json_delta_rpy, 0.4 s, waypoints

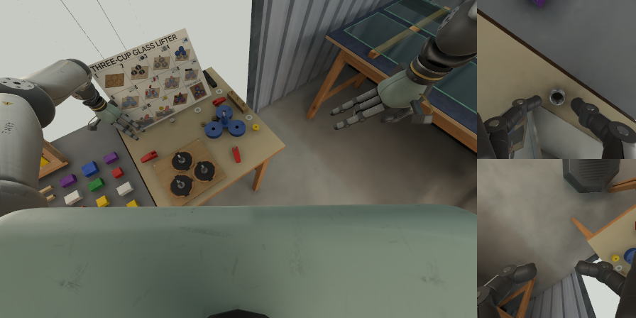R 411 -360 331, 0 0 -100, 0 100 0, 45, tips 0 -32 129, 23 101 131, 0 31 130, -23 101 131. L 600 525 33, -2 -5 -100, 42 91 -5, 37, tips 0 28 145, 23 -102 129, 0 -27 146, -23 -102 129. Base. Camera 117 0 726, 42 0 -91, -1 -100 0

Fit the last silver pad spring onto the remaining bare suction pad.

{"right": {"position": {"x": -0.1, "y": 0.0, "z": 0.0}, "grip": 0.35, "thumb": {"thumb_x": 0.0, "thumb_y": 0.3, "thumb_z": -0.1}, "index": {"index_x": 0.0, "index_y": 3.0, "index_z": -2.9}, "middle": {"middle_x": 0.0, "middle_y": 0.3, "middle_z": 0.1}, "ring": {"ring_x": 0.0, "ring_y": 3.0, "ring_z": -2.9}}, "left": {"position": {"x": -0.4, "y": 0.5, "z": -16.6}, "thumb": {"thumb_x": 0.0, "thumb_y": 0.1, "thumb_z": -0.1}, "index": {"index_x": 0.0, "index_y": 0.3, "index_z": 0.3}, "middle": {"middle_x": 0.0, "middle_y": -0.1, "middle_z": -0.1}}, "base": {"forward": -0.1, "left": 0.0, "turn_left": 0.0}}
